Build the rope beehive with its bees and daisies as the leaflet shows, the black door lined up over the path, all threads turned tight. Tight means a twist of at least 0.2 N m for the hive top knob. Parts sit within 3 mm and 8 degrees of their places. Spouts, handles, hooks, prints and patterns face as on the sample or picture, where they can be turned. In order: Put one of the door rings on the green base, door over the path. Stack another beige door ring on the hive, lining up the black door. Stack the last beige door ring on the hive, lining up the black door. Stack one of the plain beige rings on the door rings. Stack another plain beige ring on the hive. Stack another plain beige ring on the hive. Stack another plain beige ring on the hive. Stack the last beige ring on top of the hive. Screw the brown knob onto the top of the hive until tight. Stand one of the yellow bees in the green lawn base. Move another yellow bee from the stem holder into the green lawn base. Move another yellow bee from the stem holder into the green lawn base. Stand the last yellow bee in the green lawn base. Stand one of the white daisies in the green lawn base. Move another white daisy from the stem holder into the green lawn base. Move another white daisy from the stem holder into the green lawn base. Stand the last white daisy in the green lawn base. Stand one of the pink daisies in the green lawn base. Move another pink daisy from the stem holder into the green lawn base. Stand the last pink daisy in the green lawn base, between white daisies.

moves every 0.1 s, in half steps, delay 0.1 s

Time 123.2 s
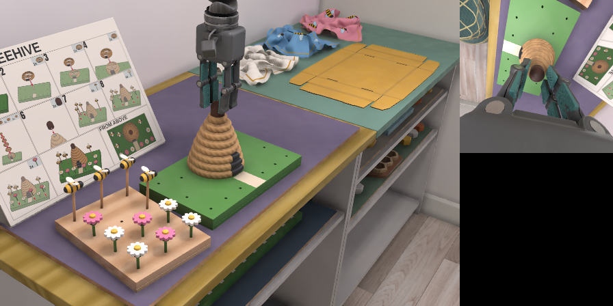C530 R498616513500600500417500556027e587483485

R502500498500502500500
R502504498500512500500
R502508498500522500500e493500488
R502508498500528500500e491500485
R502508498500528500500
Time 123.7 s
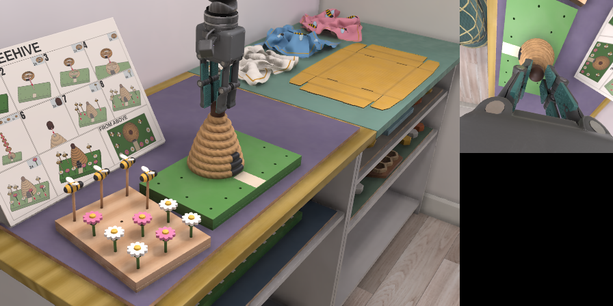C530 R498616513500600500424500565026e586483483

R502508498500528500500
R502508498500528500500
R502508498500518500500
hold
hold
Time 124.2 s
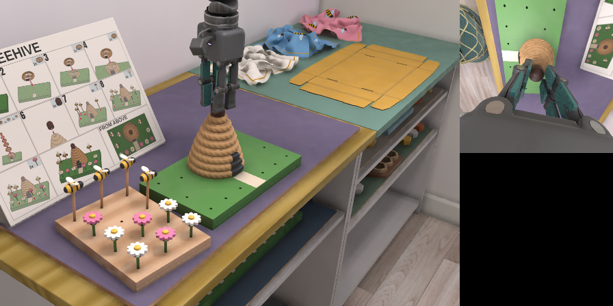C530 R498616513500600500437500578026e585482479

R502508498500516500500
R502508498500528500500
R502508498500532498500
R502508498500532498500
R502508498500522500500
